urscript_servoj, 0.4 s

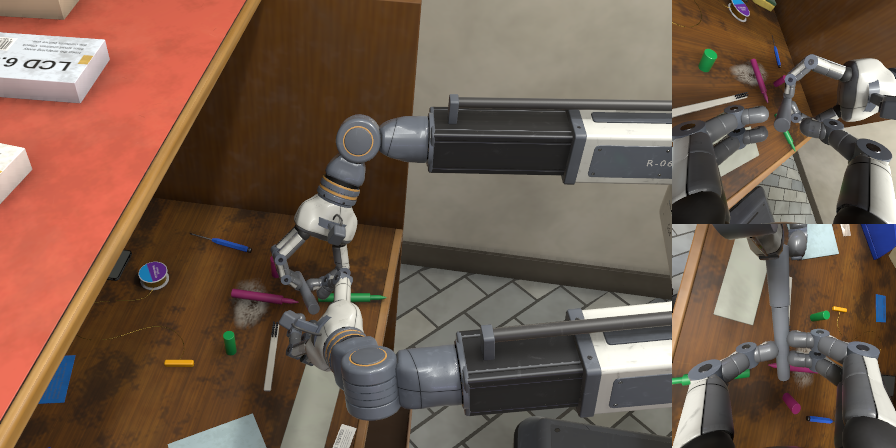R joints -8 89 171 29 -70 -19, 702 30 90, 27 50 -82, 87 23 43, 8, tips 0 -14 130, 12 11 130, -12 11 130. L joints 12 83 104 64 -70 52, 670 89 123, 45 -77 -45, -37 -62 69, 31, tips 0 24 129, 12 -23 130, -12 -24 130. Torso joints 531. Camera 503 770 949, 14 -71 -69, -98 -19 0
servoj([-0.1316, 1.5562, 0.171, 0.5141, -1.2177, -0.3264]) # right
rq_move(240) # right
set_thumb([0.000, -0.014, 0.130]) # right
set_index([0.012, 0.011, 0.130]) # right
set_middle([-0.012, 0.011, 0.130]) # right
servoj([0.2070, 1.4430, 0.104, 1.1221, -1.2240, 0.9089]) # left
rq_move(193) # left
set_thumb([0.000, 0.024, 0.129]) # left
set_index([0.012, -0.023, 0.130]) # left
set_middle([-0.012, -0.024, 0.130]) # left
set_torso([0.531])

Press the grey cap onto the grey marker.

servoj([-0.0838, 1.5546, 0.194, 0.4436, -1.3466, -0.5616]) # right
rq_move(255) # right
set_thumb([0.000, 0.000, 0.120]) # right
set_index([0.012, 0.000, 0.124]) # right
set_middle([-0.012, -0.001, 0.123]) # right
servoj([0.1917, 1.4994, 0.118, 0.9189, -1.2262, 0.9828]) # left
set_index([0.012, -0.024, 0.130]) # left
